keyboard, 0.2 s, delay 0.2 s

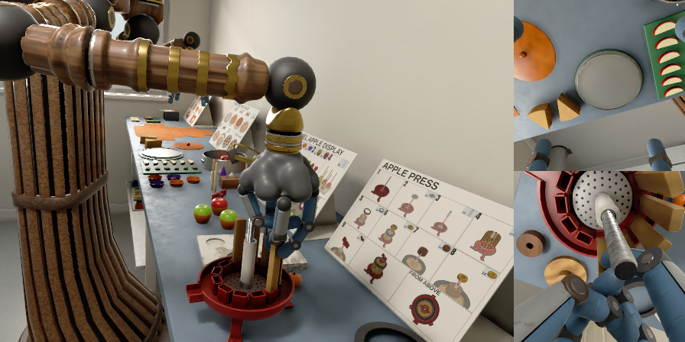R 57 304 573, 2 100 3, 100 -2 8, 0, tips 0 34 119, 18 -2 179, -2 18 180, 18 0 147. L -319 192 1822, 0 100 0, 72 0 -69, 195, tips 0 110 179, 110 0 179, 0 -110 179, -110 0 179. Base. Camera 479, 3 28 96, 100 -9 0

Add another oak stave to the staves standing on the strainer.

R> thumb 0 0 2 index 8 -3 2 middle -3 9 2
